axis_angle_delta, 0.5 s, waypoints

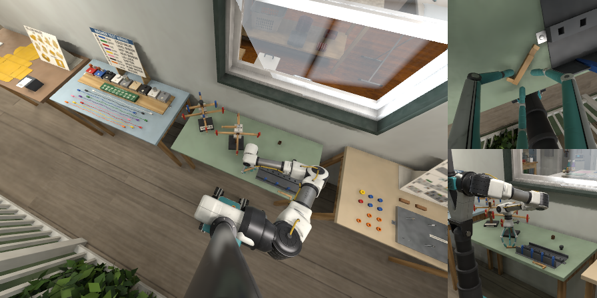R 382 -33 24, -13 -11 -98, -76 -63 17, 44, tips 0 -28 200, 25 14 199, -25 14 200. Base. Camera 37 17 1179, 35 15 -92, 39 -92 0

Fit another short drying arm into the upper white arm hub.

position: -0.1 0.0 -1.2; rotation: 0.06 0.06 1.00 1.0; gripper: 4.3; thumb: 0.0 0.2 0.0; index: -0.1 0.0 0.0; middle: 0.2 -0.1 0.0
base: 0.0 0.0 0.0
